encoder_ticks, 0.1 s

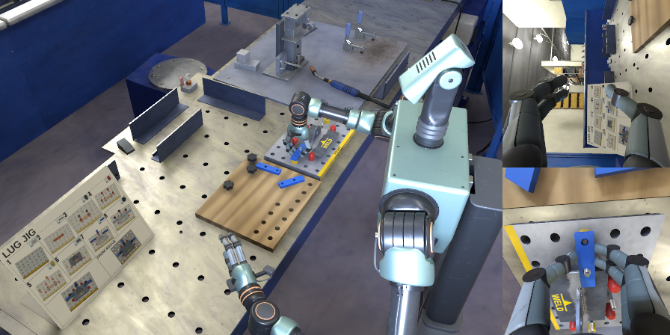R joints 9 42 90 40 -98 15, 456 -476 44, 1 -3 -100, 96 -26 2, 21, tips 0 -20 145, 12 18 146, -12 18 146. L joints -15 42 116 125 -32 -85, 500 200 256, 65 -76 2, 5 2 -100, 55, tips 0 37 145, 12 -35 146, -12 -35 146. Torso joints 927. Base. Camera 168 953 1283, 24 -70 -67, -96 -29 -3
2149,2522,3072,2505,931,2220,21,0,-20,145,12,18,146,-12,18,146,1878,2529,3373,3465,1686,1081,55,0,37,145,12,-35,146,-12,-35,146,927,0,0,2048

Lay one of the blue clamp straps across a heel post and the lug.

2149,2519,3069,2503,932,2218,23,0,-22,145,12,20,146,-12,20,146,1879,2529,3374,3460,1686,1085,56,0,37,145,12,-36,146,-12,-36,146,927,0,0,2048
